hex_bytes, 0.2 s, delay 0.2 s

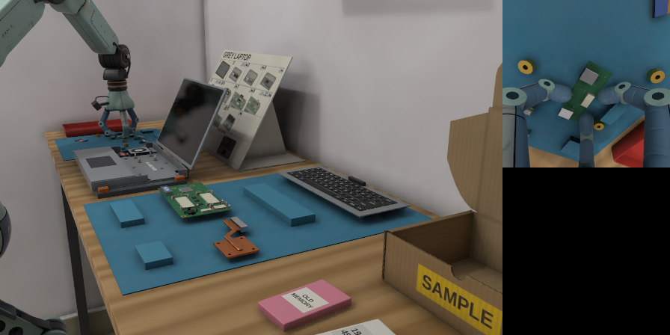R -417 345 1543, 0 100 0, -46 0 89, 36, tips 0 -28 133, 21 13 133, -22 13 133. Base. Camera 345, 0 28 96, 100 2 0

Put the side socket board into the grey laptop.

8097F07D5800800800DC18008008007F77F37FB800800800800800800
